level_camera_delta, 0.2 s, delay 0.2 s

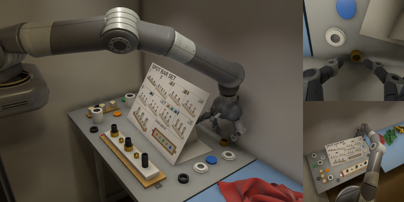R 287 592 891, 11 98 19, -67 -7 74, 45, tips 0 -35 176, 30 124 157, 0 33 178, -30 125 157. Camera 664, -1 45 90, 100 2 0

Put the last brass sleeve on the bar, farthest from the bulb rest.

R502507516501479493501t500500500i500499501m500500500r500500500
